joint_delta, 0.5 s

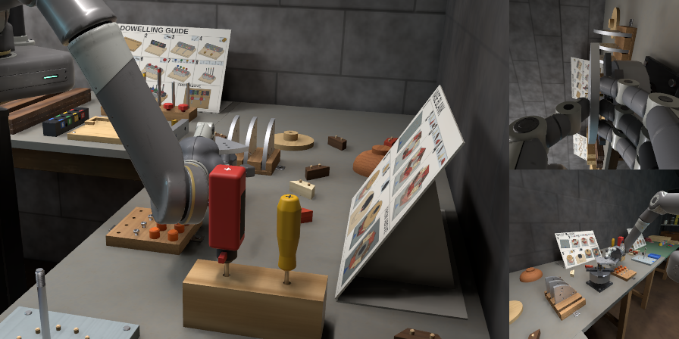R joints 15 73 16 81 6 115 -8, 509 201 131, -53 85 -6, 3 -5 -100, 4, tips 0 -14 175, 30 12 178, 0 13 178, -30 13 177. Torso joints 786. Camera 1241 -630 478, -57 76 -33, 80 61 3

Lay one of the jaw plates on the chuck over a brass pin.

R497504497498503496503496t500523488i500487495m500486495r500488495
